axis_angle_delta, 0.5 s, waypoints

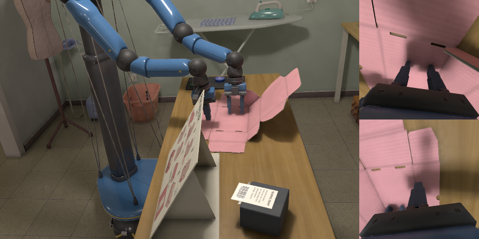R 612 -44 43, 11 7 -99, -86 -50 -13, 0. L 659 100 18, 12 -21 -97, 87 50 0, 44. Base. Camera 1396 -1093 749, -59 65 -48, 77 63 -10

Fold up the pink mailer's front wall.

right position: 0.3 0.0 -0.6; rotation: -0.22 0.93 0.31 0.4; gripper: 4.0
left position: -0.3 0.0 -2.2; rotation: 0.34 0.88 0.32 0.8; gripper: 4.4
base: 0.0 0.0 0.0
